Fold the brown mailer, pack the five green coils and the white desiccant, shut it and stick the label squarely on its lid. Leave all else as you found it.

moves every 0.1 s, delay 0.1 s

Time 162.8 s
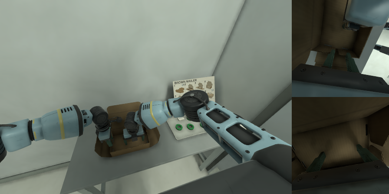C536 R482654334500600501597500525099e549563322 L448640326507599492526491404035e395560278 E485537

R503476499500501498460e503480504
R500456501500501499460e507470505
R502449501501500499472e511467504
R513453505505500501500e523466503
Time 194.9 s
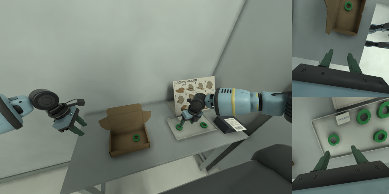C537 R572635355497600509597500524068e620547302 L422607324525597507525500403046e372544253 E485537

R553502512
R553503512
R552507511
R549513510e503504496
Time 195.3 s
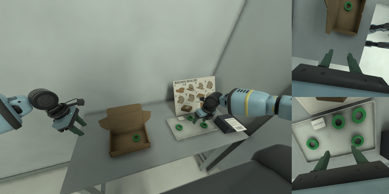C537 R595636360497600509597501524068e627548294 L422606324525597507525500403046e371544253 E485537

R543517509
R526511506
R510505502
hold
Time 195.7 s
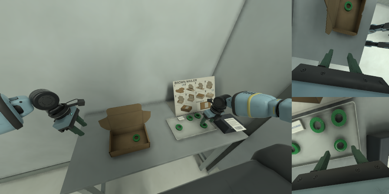C537 R610642364497600509597501524068e628550293 L422607324525597506525500403046e371544253 E485537

hold
hold
hold
R499500500
hold
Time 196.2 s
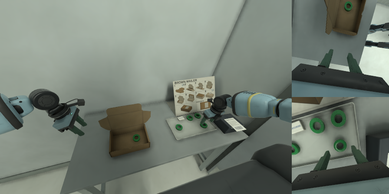C537 R610642364497600509597501524068e628550293 L422607324525597506525500403046e372544254 E485537

R499500500
hold
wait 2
R500515504
R499529507
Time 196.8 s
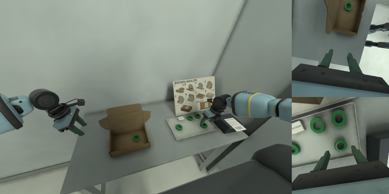C537 R609642364497600509597501524068e628550294 L422607324525597506525500403046e372544254 E485537

R499529505
R500519502
R500509500
hold
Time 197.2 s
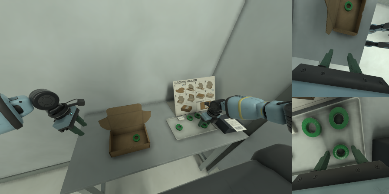C537 R609653366497600509597501524068e624555298 L422607324525597506525500403046e372544253 E485537

hold
hold
R501500500500500500460
R501500500500500500460
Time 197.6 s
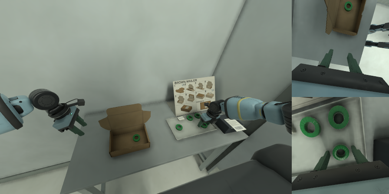C537 R609654366497600509597501524068e623556298 L422607324525597506525500403046e372544253 E485537

R500500500500500500460
R499500500500500500460
R499500500500500500490
R500500500500500500490
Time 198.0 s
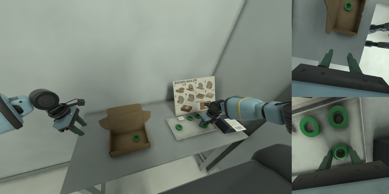C537 R609654366497600509597501524049e623556298 L422607324525597506525500403046e372544254 E485537

R500489500500500500490
R500470500
R500465501
R501481500
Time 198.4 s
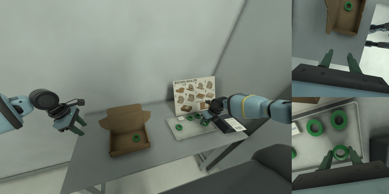C537 R609645366497599510597500524049e625553296 L422607324525597506525500403046e372544253 E485537

R501496500499500500500
R500500500
hold
R490495498e499493502
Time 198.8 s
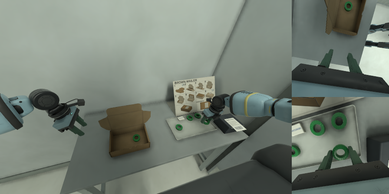C537 R609643366497600509597501524049e627552295 L422607324525597506525500403046e372544253 E485537

R472486495
R457484492
R450491490
R447498490
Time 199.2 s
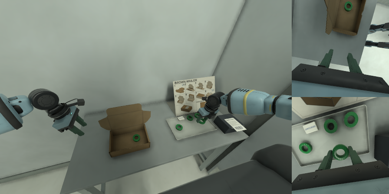C537 R596638363498600509597500524049e627548295 L422606324525597507525500403046e372544253 E485537

R447500490e486496515
R447500489e483495517
R447499489e480497518
R447497489e478497518
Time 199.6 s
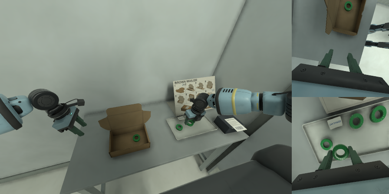C537 R573638358498600509597500524049e621547301 L422606324525597506525500403046e371544253 E485537

R447497488e476497519
R447497488e474498519
R447495489500500501500e472498519
R447493489e469497518
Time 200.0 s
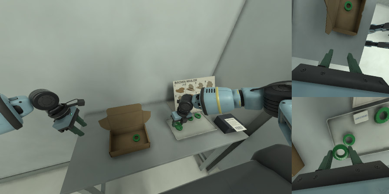C537 R551637353498600509597500524049e610546310 L422607324525597506525500403046e372544253 E485537

R448495488e467498518
R448494488e464498517
R448496488e462500516
R447495489e459500513
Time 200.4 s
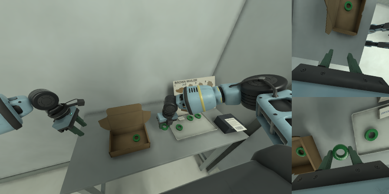C537 R528634348498600509597500524049e596545317 L422606324525597506525500403046e372544253 E485537

R448498488e457502512
R447499489e456503510
R448503488e454507508
R447503489e454507504
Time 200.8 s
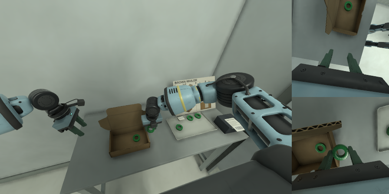C537 R505634343498600508597500524049e577545323 L422607323525597506525500403046e372544253 E485537

R448506489e453509501
R449510489e452512498
R450513489e452515495
R451518489e453518491
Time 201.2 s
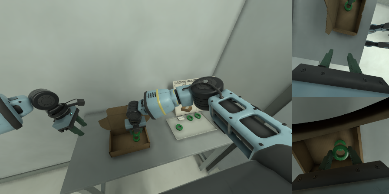C537 R483637338498600508597500524049e556550323 L422607324525597506525500403046e372544253 E485537

R454524490e454523488
R462528492e461525486
R476530495e473524487
R488523498
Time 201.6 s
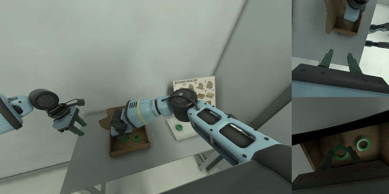C537 R465648334498600508597500524049e537559318 L422607324525597506525500403046e372544253 E485537

R497512500
R500504501501500500511
R501500501
hold
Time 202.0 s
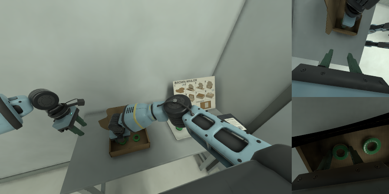C537 R463653334498600509597500524059e532564316 L422607324525597506525500403046e371544253 E485537

hold
hold
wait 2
R500489500
R502478501
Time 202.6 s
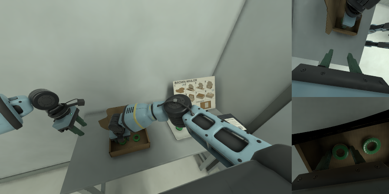C537 R463653334498600509597500524060e532564316 L422607324525597506525500403046e372544253 E485537

R514468504
R528465507499500500500e532472514
R541471511e542473514
R550482512e548480512
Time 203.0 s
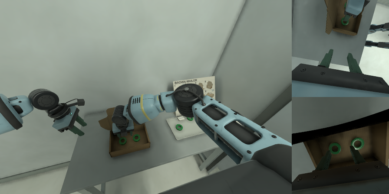C537 R471639336497600509597501524060e541555320 L422607324525597507525500403046e372544253 E485537

R554490513e551486508
R554493514500500500503e550489504
R554496514e549491500
R555500513499500499503e547495498
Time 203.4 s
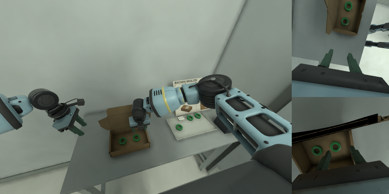C537 R494634342497599509597501524063e562548324 L422606324525597507525500403046e371544253 E485537

R555501514e546496495
R554502514e545497492
R554502515e543498489
R554504514500500500504e541500488
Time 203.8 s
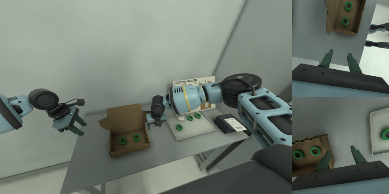C537 R517635348497600509597501524064e582546322 L422606324525597507525500403046e371544253 E485537

R554505514e540500486
R554504514e537501485
R555502515e535500483
R554505514e531502483
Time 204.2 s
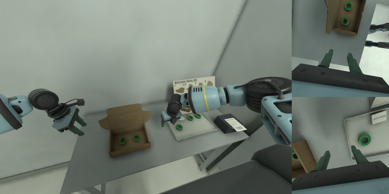C537 R541636354497600509597501524068e600546316 L422606324525597507525500403046e371544253 E485537

R550511513e525506485
R544517511e518508488
R527513507500500499500
R510504503
